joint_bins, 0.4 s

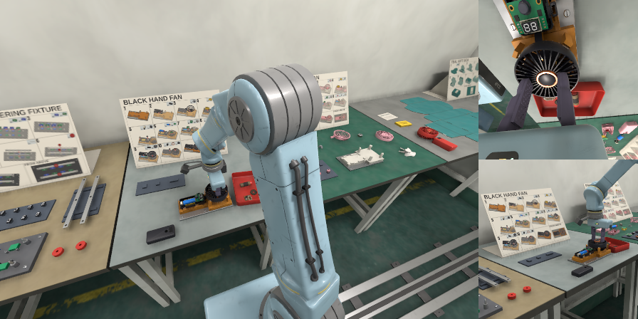R joints -17 19 -4 117 -12 52 88, 470 99 76, 0 0 -100, 100 1 0, 35. Torso joints 389. Base. Camera 20 158 584, 71 -24 -66, -32 -95 0

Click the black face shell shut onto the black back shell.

107 123 132 124 123 139 150 172 128 128 128 128
